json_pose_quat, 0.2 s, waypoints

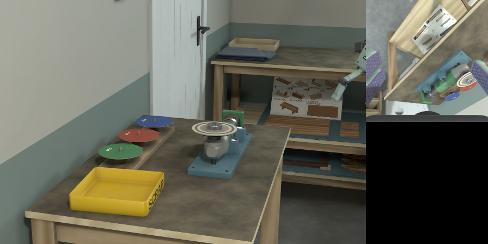R 494 -112 228, 39 3 -92, 59 76 28, 120. Base. Camera 301 1341 604, 39 -87 -29, -91 -41 1
{"arm": {"position": [0.494, -0.112, 0.228], "rotation": [0.183, 0.334, 0.921, 0.083], "gripper": 0.120}, "base": [0.000, 0.000, 0.000]}

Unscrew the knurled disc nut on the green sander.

{"arm": {"position": [0.493, -0.113, 0.228], "rotation": [0.184, 0.335, 0.921, 0.084]}, "base": [0.009, 0.016, 0.000]}
